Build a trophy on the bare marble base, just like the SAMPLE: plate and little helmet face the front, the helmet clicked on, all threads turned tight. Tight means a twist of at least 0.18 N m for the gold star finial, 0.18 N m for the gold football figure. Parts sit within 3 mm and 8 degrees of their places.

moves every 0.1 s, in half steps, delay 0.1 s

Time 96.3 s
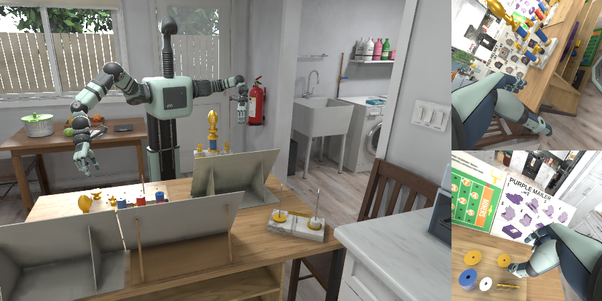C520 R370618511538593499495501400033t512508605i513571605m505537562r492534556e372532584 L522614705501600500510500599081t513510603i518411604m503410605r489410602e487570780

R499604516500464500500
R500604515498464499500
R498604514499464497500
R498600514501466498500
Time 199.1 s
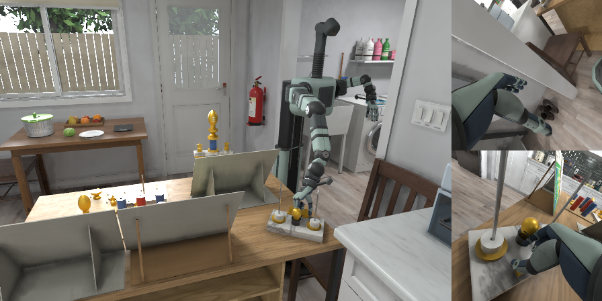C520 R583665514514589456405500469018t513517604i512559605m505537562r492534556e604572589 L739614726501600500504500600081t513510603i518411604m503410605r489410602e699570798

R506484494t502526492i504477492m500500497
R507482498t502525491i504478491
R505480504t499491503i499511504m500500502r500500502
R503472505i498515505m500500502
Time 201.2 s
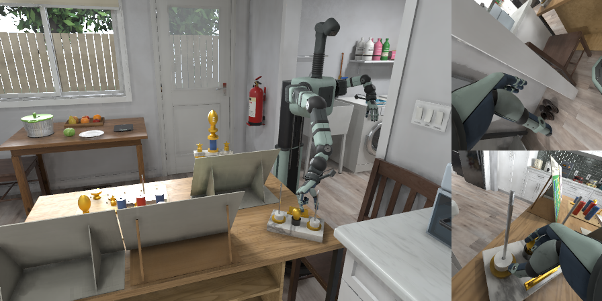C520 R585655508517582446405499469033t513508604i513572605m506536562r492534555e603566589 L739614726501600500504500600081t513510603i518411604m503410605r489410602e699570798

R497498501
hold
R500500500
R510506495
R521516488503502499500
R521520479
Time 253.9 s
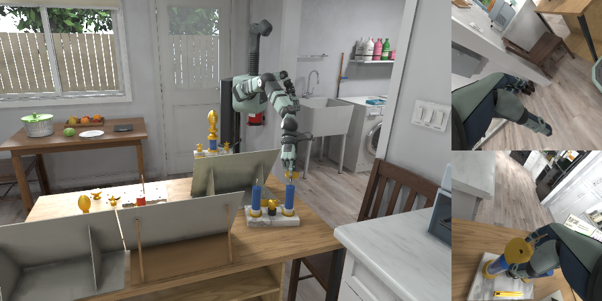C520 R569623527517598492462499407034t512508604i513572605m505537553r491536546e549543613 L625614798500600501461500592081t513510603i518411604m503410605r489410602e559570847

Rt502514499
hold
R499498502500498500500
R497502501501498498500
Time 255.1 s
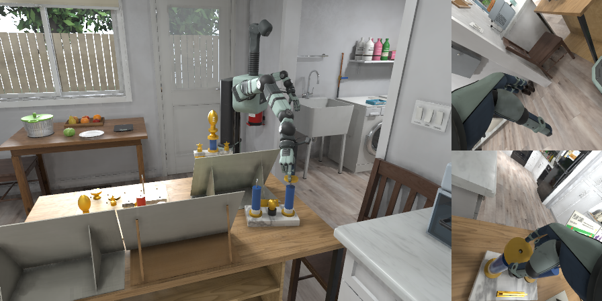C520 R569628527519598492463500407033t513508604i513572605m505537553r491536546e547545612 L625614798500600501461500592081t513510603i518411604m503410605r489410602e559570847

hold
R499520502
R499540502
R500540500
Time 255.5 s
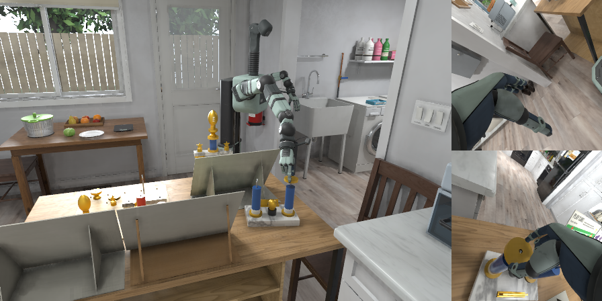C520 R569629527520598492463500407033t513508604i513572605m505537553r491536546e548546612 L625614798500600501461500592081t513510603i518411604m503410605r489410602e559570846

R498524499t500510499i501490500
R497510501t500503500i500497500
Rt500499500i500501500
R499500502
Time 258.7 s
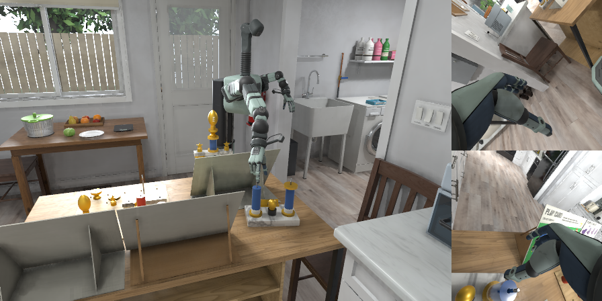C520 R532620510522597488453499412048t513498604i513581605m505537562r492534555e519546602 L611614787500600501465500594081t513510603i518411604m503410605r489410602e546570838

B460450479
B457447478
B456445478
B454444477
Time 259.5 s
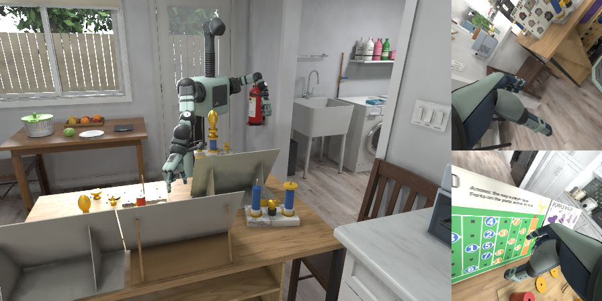C520 R450621490520597485442500418048t513498604i513581605m505537562r492534555e449546584 L564614755501600501477499597081t513510603i518411604m503410605r489410602e507570814

B463453481
B466458483
B470463485
B475469488
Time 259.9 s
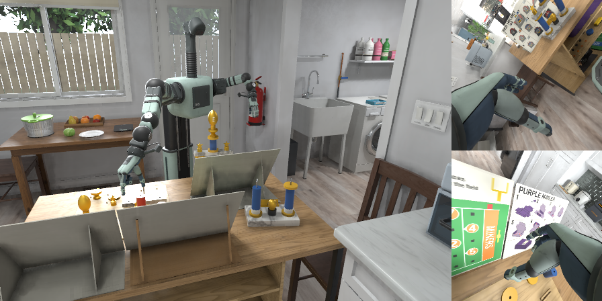C520 R413621485520597484438500422048t513498604i513581605m505537562r492534555e418546579 L542614743501600501483499598081t513510603i518411604m503410605r489410602e488570806

B481476490
B487483493
B492490496
hold
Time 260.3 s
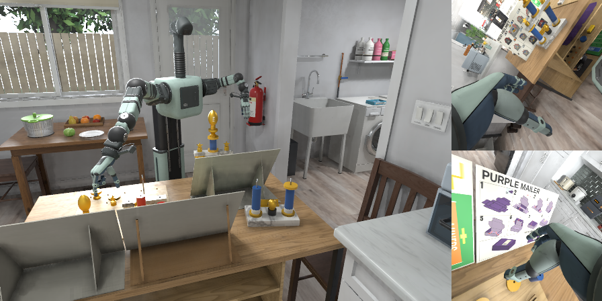C520 R393621483519597484435500424048t513498604i513581605m505537562r492534555e400546577 L529614738501600501486500599081t513510603i518411604m503410605r489410602e478570801

hold
hold
hold
hold
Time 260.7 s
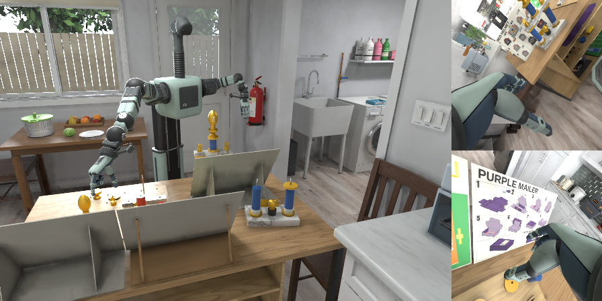C520 R392620483519597483435500424048t513498604i513581605m505537562r491534555e399546576 L529614737500600501486500599081t513510603i518411604m503410605r489410602e477570801

hold
hold
hold
hold
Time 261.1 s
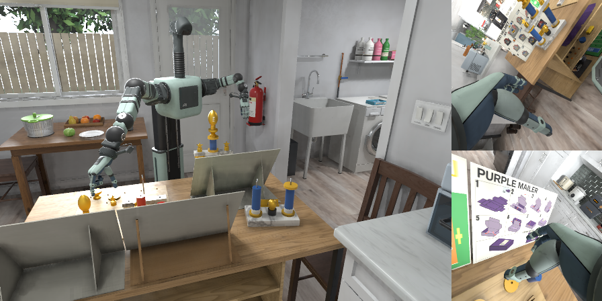C520 R392621483519597483435500424048t513498604i513581605m505537562r492534555e399546576 L528614737501600501486500599081t513510603i518411604m503410605r489410602e477570801

R478522524499504497500
R456550547495510496500
R447572555495512494500
R456580547495510494500
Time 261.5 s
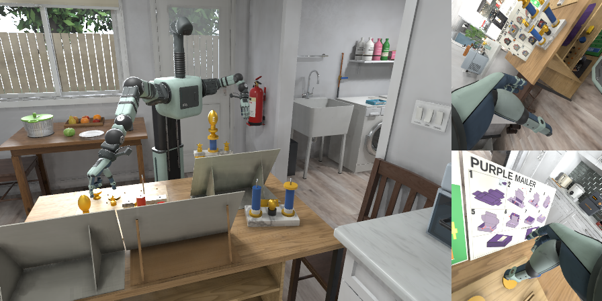C520 R388626487519596481433499426048t513498604i513581605m505537562r491534555e395544577 L529614737500600501486500599081t513510603i518411604m503410605r489410602e477570801

R462588540495510494500
R466592535494510494500
R469594532493512496500
R469594530495512496500
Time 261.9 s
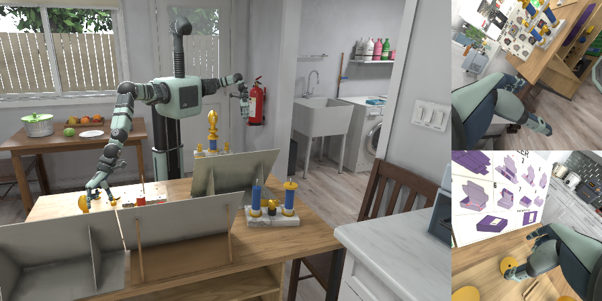C520 R379644496522595476427500431048t513498604i513581605m505537562r492534555e390551576 L528614737500600501486500599081t513510603i518411604m503410605r489410602e477570801

R471594531495510494500
R474588528495510494500
R482554517
R493520508
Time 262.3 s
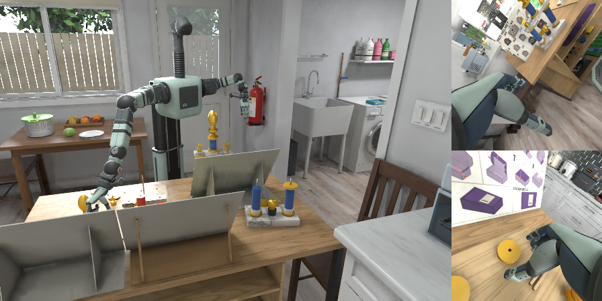C520 R374664501523593472422500438048t513498604i513581605m505537562r492534555e388565575 L528614737500600501486500599081t513510603i518411604m503410605r489410602e477570801

R501500503498500499500
hold
hold
R500510479
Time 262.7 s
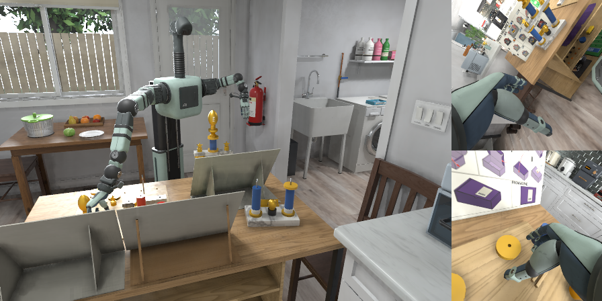C520 R373667502523593470421500438048t513498604i513581605m505537562r492534555e388568575 L529614737500600501486500599081t513510603i518411604m503410605r489410602e477570801

R503524459t500502500i500498500
R504534461t500505500i500495500
R502534475i500495500
R501522490t500505500i500495500
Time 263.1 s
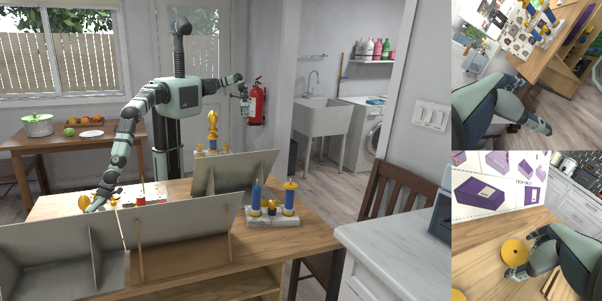C520 R374671496523593471421500438045t513499605i513579605m505537562r492534555e391578576 L529614737500600501486500599081t513510603i518411604m503410605r489410602e477570801

R500508500t500504500i500495500
R499500502t500504500i500495500
Rt500504500i500495500
Ri500495500
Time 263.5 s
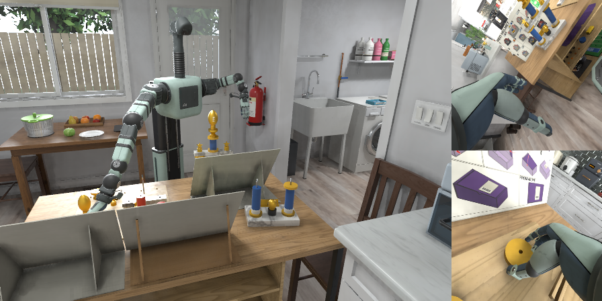C520 R374675495523593471421500438037t513505605i513573605m505537562r492534555e392584577 L528614737501600501486500599081t513510603i518411604m503410605r489410602e477570801

Rt500504500i500495500
R499500502t500502500i500497500
Rt500507500i501493500m500500498r500500499
R499494502t500512499i501488499m500500497r500500497
R499474502t500513499i501487499
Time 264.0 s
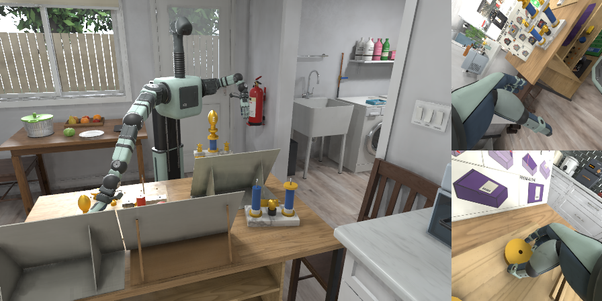C520 R374675494523593471421500438034t513507605i513570605m505537562r492534555e392584577 L529614737500600501486500599081t513510603i518411604m503410605r489410602e477570801

R502450501t501514499i501486498m500500497
R515428500m500500497r500500498
R529416501r500500498
R540410498m500500497r500500498
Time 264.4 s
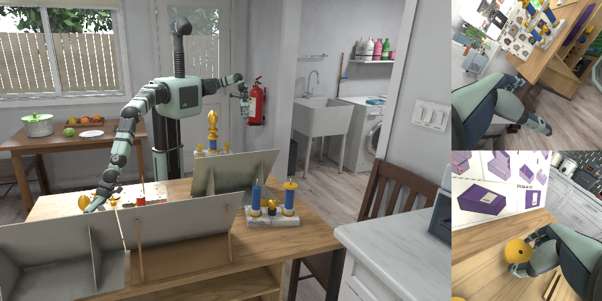C520 R375666494523593470421500438032t513508604i513569605m505537558r492534552e391573575 L528614737501600501486499599081t513510603i518411604m503410605r489410602e477570801

R545412497
R549412497m500500498r500500498
R552414495m500500498
R556416495
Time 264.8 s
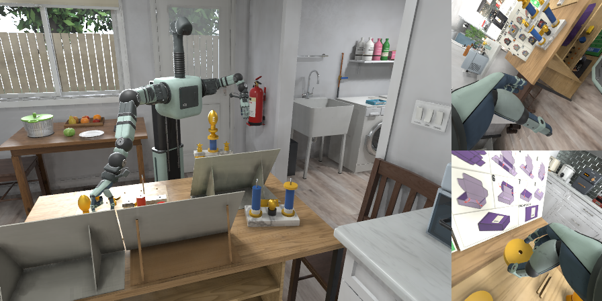C520 R384647493523593470421500438032t513507605i513568605m505537555r492534550e392556575 L529614737500600501486499599081t513510603i518411604m503410605r489410602e477570801

R558418495m500501498r500501498
R564420495
R567426494
R576440493
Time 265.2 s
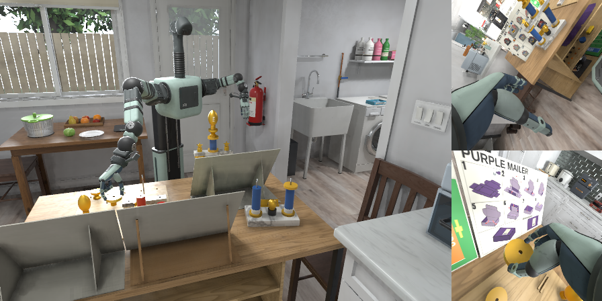C520 R397630492523593470421500438033t513507605i513568605m505538553r492535548e397544577 L528614737500600501486499599081t513510603i518411604m503410605r489410602e477570801

R576454493
R550476495
R519492500
hold
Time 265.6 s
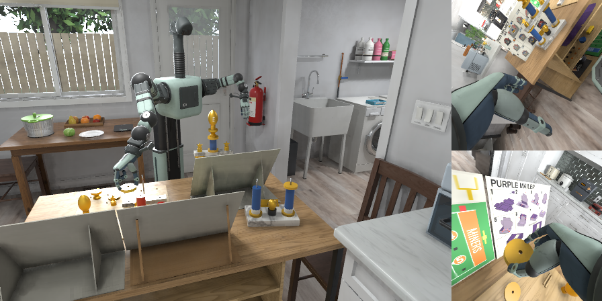C520 R411621491523593471421500438033t513507605i513568605m505538553r492535547e406541578 L529614737500600501486500599081t513510603i518411604m503410605r489410602e477570801

hold
hold
hold
B501502500
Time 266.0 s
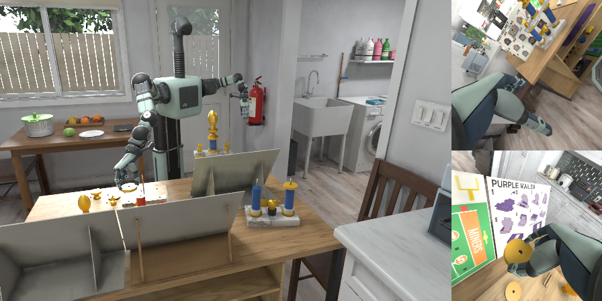C520 R411621491523593471421500438033t513507605i513568605m505538553r492535547e406541578 L528614737501600501486500599081t513510603i518411604m503410605r489410602e476570801

B504507500
B509515500
B514523500
B519531500
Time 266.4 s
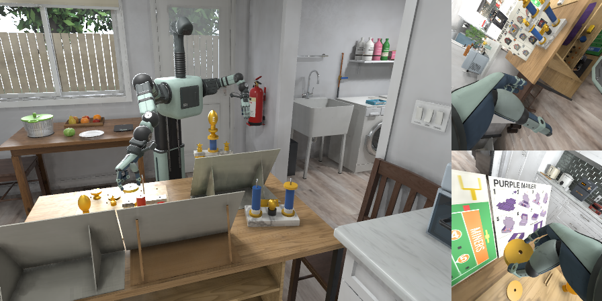C520 R413621491523593471421500438033t513507605i513568605m505538553r492535547e409541579 L531614738501600501486499599081t513510603i518411604m503410605r489410602e480570802

B523538500
B527544500
B530549500
B532554500
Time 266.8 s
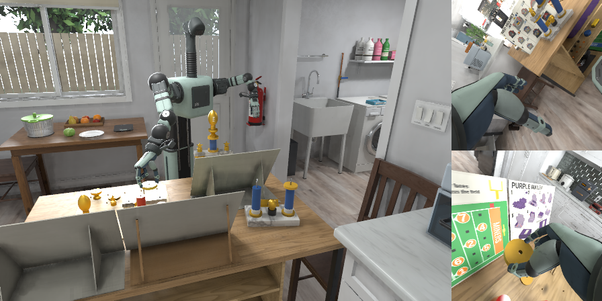C520 R431621497523593471421500438033t513507605i513568605m505538553r492535547e426541585 L549614743500600501486500599081t513510603i518411604m503410605r489410602e497570807

B534558500
B536561500
B537562500
B537561500
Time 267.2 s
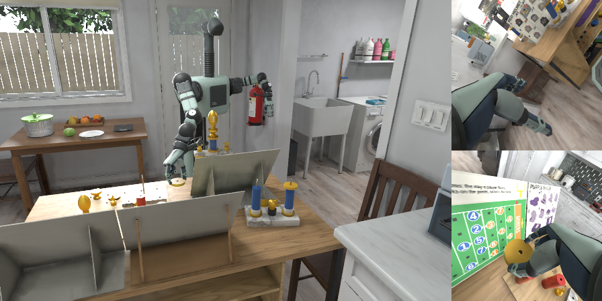C520 R457621505523593471421500438033t513507605i513568605m505538553r492535547e453541593 L575614751501600501486499599081t513510603i518411604m503410605r489410602e523570815

B537561501
B536559501
B534556500
B532552500
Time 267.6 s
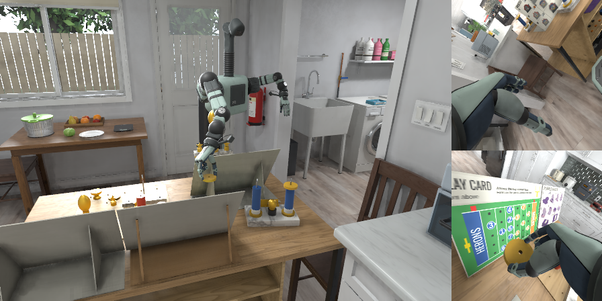C520 R487621514523593471421500438033t513507605i513568605m505538553r492535547e481541602 L604614761500600501486500599081t513510603i518411604m503410605r489410602e552570824

B529548500
B525542500
B521535500
B517527500
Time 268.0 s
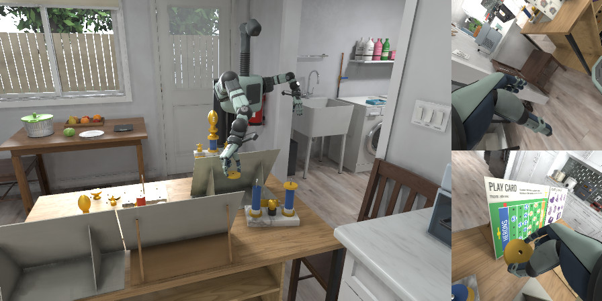C520 R510620521523593471421500438033t513507605i513568605m505538553r492535547e504541609 L627614768500600500486500599081t513510603i518411604m503410605r489410602e574570831

B512520500
B507512500
hold
hold
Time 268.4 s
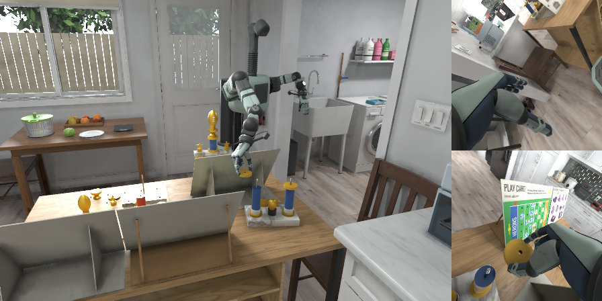C520 R520620524523593471421500438033t513507605i513568605m505538553r492535547e514541612 L637614771500600500486500599081t513510603i518411604m503410605r489410602e584570834

hold
hold
hold
hold
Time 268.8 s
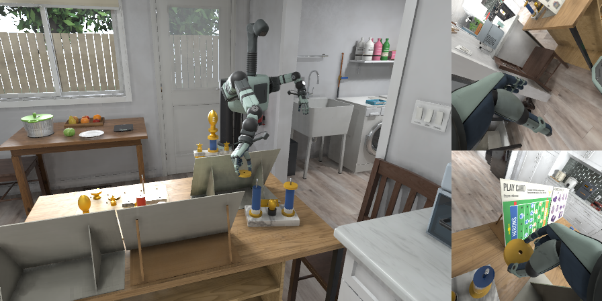C520 R519621524523593471421500438033t513507605i513568605m505538553r492535547e514541612 L636614771501600501486500599081t513510603i518411604m503410605r489410602e584570834

hold
hold
hold
R535496501
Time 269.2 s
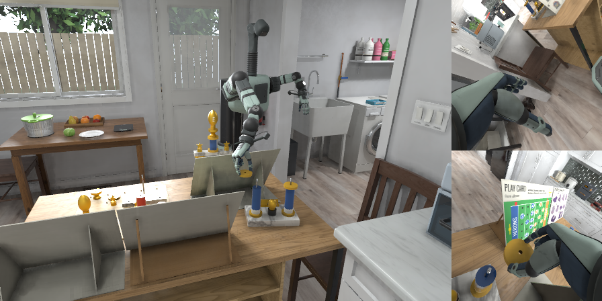C520 R520621524523593471421500438033t513507605i513568605m505538553r492535547e514541612 L637614771500600501486500599081t513510603i518411604m503410605r489410602e585570834

R571494501501500503500
R575504503
R551516504
R522514503
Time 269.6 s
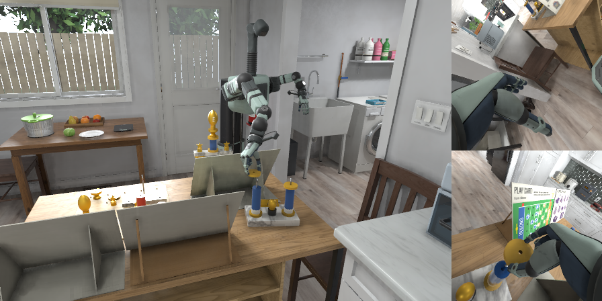C520 R530621524522593471421500438033t513507605i513568605m505538553r492535547e522543612 L637614771500600501486499599081t513510603i518411604m503410605r489410602e585570834

R504506501500500500500
hold
R497498501
hold
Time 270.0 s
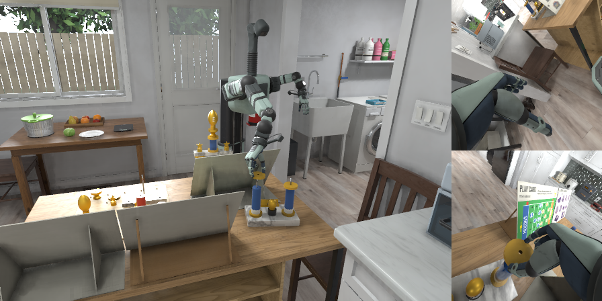C520 R533623524522593471421499438033t513507605i513568605m505538553r492535547e525546612 L636614771501600501486500599081t513510603i518411604m503410605r489410602e584570834

hold
R496504505499500497500
R491510508
R491512508499500497500
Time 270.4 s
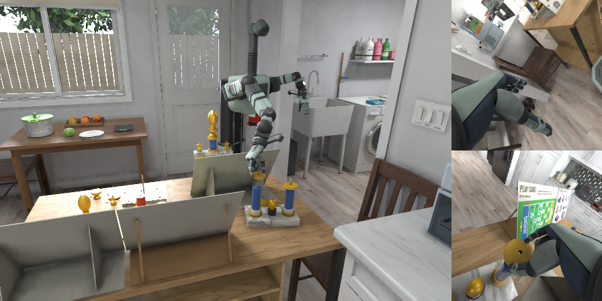C520 R533623524522593471421500438033t513507605i513568605m505538553r492535547e525546612 L637614771500600501486500599081t513510603i518411604m503410605r489410602e585570834

R496512505
R497514501
R498516499
hold
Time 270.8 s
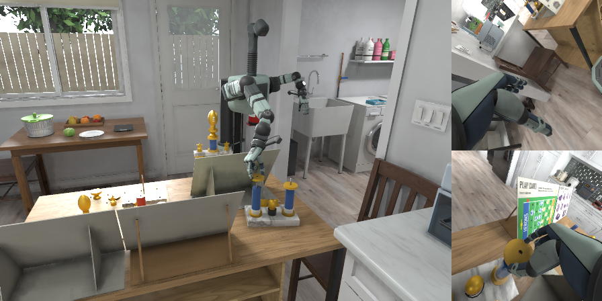C520 R533626525523593471421500438033t513507605i513568605m505538553r492535547e524546612 L637614771500600501486500599081t513510603i518411604m503410605r489410602e584570834

R497502501
hold
hold
hold
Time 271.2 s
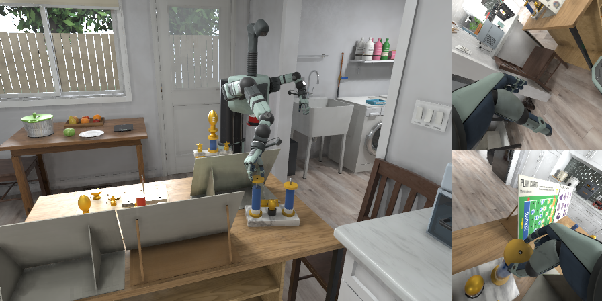C520 R532627525523593471421500438033t513507605i513568605m505538553r492535547e524547611 L637614771500600501486500599081t513510603i518411604m503410605r489410602e584570834

R499522502
R499542502
R499540502
R500524500t501511499i501490499r500501499
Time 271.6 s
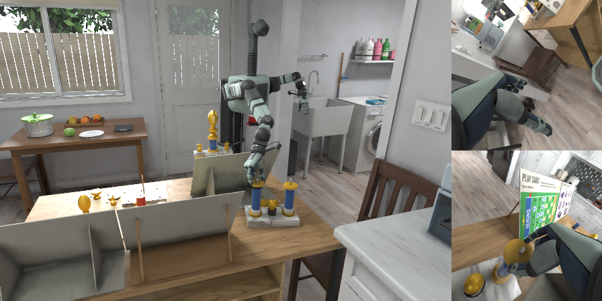C520 R533633525523593471421500438033t513507605i513568605m505538553r492535547e525551611 L637614771500600501486500599081t513510603i518411604m503410605r489410602e584570834

R499512502t500504500i500497500r500501500
Rt500499500i500501500r500499500
Rr500499501
Rt500499500
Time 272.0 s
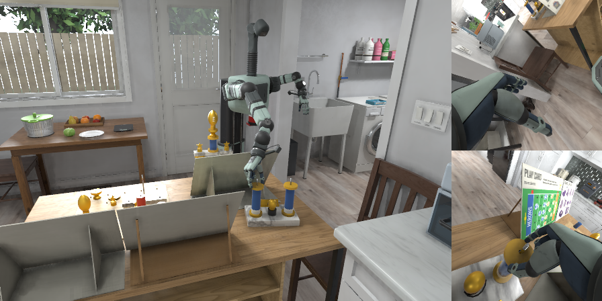C520 R533636525523593471421500438035t513506605i513570605m505538553r492535547e525553610 L637614771500600501486500599081t513510603i518411604m503410605r489410602e584570834

Rt500499500i500501500
Rt500497500i500502500
Rt500493500i500508500m500499503r500500502
Rt500491500i500510500m500499506r500499505
Rt500494500m500498506
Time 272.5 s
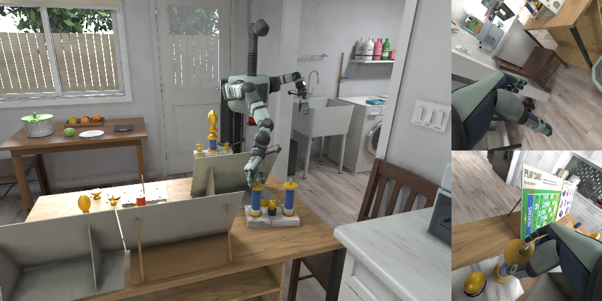C520 R533636525523593471421500438039t513503605i513573605m505538553r492535548e525553610 L637614771500600501486500599081t513510603i518411604m503410605r489410602e584570834

Rm500499506r500499505
R491484510m500500504
R482458524i500499500r500500503
R471434526501494498500t500504500i500495500
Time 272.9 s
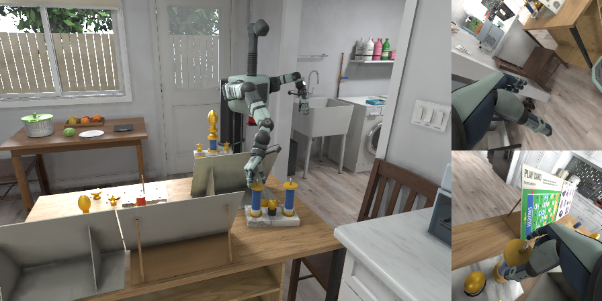C520 R532635525523593471421500438048t513497605i512581605m505536561r492534554e525552611 L637614771500600501486500599081t513510603i518411604m503410605r489410602e584570834

R464420520501484498500t500505500i500494500m500500501
R458418508501474498500i500495500
R460420494501466496500t500504500i500496500
R457428484501464496500t499500500i500498500
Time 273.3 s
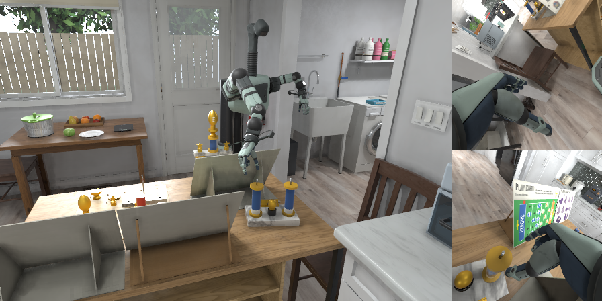C520 R526619529527592473428500430041t513502605i513576605m505536562r492534556e513535613 L637614771500600500486500599081t513510603i518411604m503410605r489410602e584570834

R450436478501464498500t500505500i500494500m500500499r500500499
R459456483499472497500t500501500i500499500m499500500r500500499
R478478491t501500500i500499500r500500499
Rt500501500i500502500m500500501r500500501
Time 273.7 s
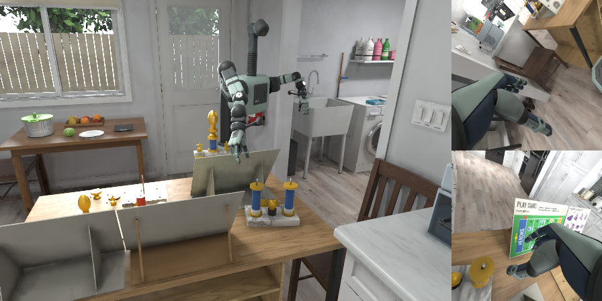C520 R517606526534592480447501415036t513505605i513571605m505536562r492534555e498529617 L637614771500600501486500599081t513510603i518411604m503410605r489410602e585570834

Rr500500501
hold
B498496497
B494487489
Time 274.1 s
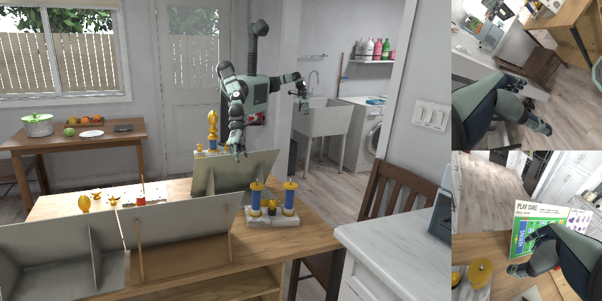C520 R516606525535592481448501414036t513505605i513573605m505536563r492534556e497529617 L637614771500600501486499599081t513510603i518411604m503410605r489410602e585570834

B488474478
B482462468
B476452460
B473446455
